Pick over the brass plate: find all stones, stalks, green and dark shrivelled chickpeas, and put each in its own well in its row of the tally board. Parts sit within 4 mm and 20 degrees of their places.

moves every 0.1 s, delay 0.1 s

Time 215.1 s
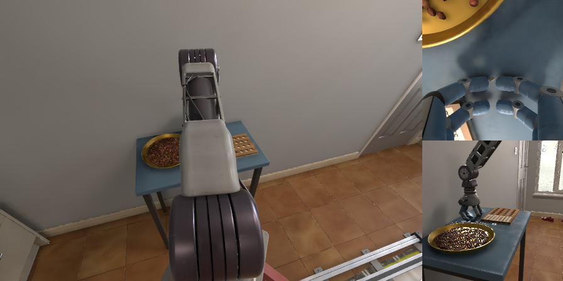C542 R488676453505600501484500599008t518488631i518512630m482512631r482488631e491550383 E431542

hold
hold
hold
hold
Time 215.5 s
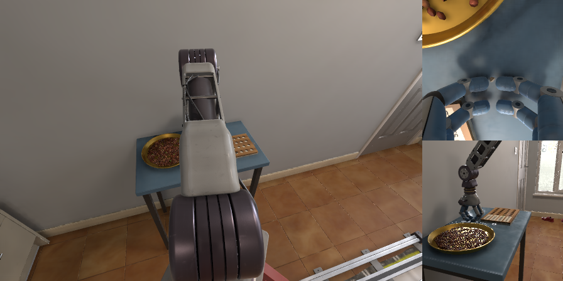C542 R488676453505600501484500599008t518488631i518512630m482512631r482488631e491550383 E431542

hold
hold
hold
hold
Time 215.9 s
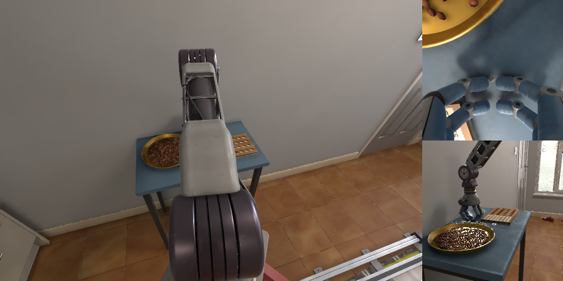C542 R488676453505600501484500599008t518488631i518512630m482512631r482488631e491550383 E431542

hold
hold
hold
hold
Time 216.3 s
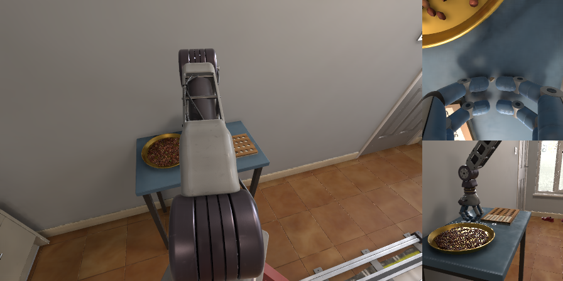C542 R488676453505600501484500599008t518488631i518512630m482512631r482488631e491550383 E431542

hold
hold
hold
hold
